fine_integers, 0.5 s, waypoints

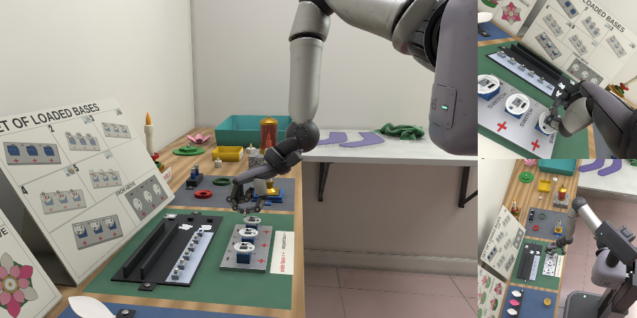R 413 -193 47, 10 29 -95, 99 -9 7, 0, tips 15 30 90, 16 44 92, 6 37 54, -8 35 48. Base. Camera 304 532 353, 16 -96 -25, -99 -16 -1
41284,-19340,4679,-21829,-20103,-4005,0,1487,3047,8994,1618,4434,9164,563,3744,5409,-838,3467,4848,0,0,0

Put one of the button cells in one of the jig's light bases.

39828,-19615,4184,-21813,-20086,-3974,0,1537,3366,8847,1669,4094,8971,563,3694,5474,-836,3470,4840,8,4,1
